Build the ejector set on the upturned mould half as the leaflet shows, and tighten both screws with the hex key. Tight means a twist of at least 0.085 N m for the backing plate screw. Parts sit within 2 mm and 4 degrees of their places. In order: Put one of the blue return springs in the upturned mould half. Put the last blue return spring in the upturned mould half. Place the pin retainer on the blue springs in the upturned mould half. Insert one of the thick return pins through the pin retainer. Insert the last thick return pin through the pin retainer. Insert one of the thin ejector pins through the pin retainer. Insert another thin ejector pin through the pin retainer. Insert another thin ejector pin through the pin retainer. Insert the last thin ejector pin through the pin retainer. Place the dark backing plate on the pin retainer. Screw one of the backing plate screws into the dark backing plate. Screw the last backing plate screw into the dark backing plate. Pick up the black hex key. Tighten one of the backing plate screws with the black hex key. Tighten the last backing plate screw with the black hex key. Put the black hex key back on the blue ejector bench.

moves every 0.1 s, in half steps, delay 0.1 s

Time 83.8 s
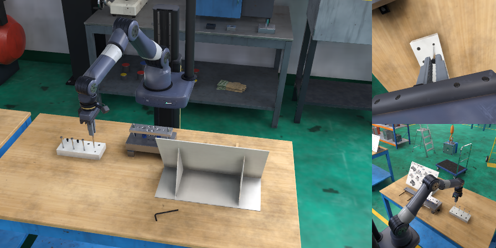C534 R404750607500600500483500401010e437661678

R511408504
R527420506
R550444510
R570466514
R588486520
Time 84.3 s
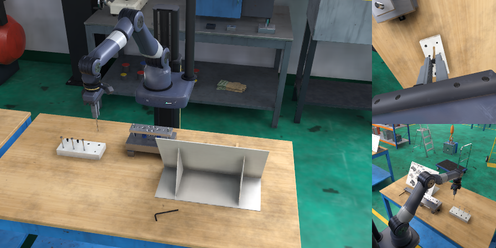C534 R412730608500600500483500401010e442653684

R598494521
R603498521
R601500520
R601500520
R603498521
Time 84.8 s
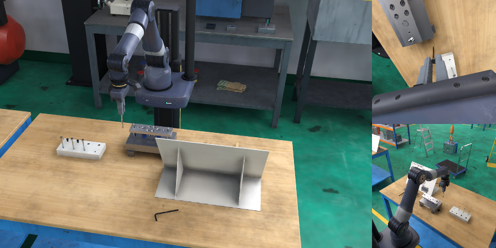C534 R439729613499600500483499401010e455644691

R601498520
R599500519
R582504517501502498500
R566508514
R538518510
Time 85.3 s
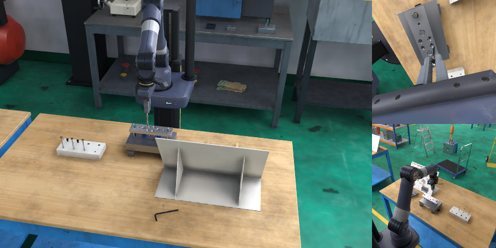C534 R466730618500600500482500402010e466640697

R518522505
R503516502500500500500
hold
hold
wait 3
R496498503
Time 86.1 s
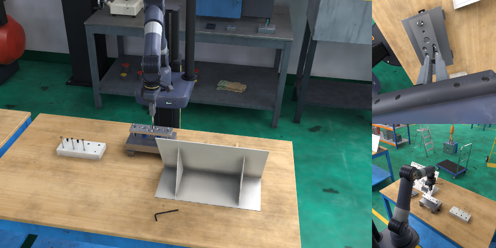C534 R469733618500600500482500402010e467641696

hold
hold
hold
R499510502
R501522503
R501524503
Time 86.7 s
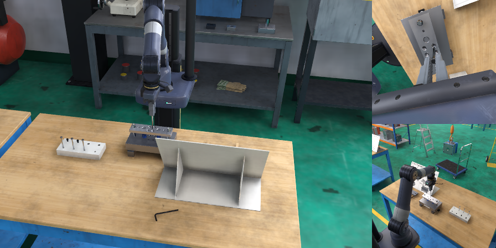C534 R468735619500600500482500402010e467641695

R499520502
R499524502
R499532502
R499538502
R499542502
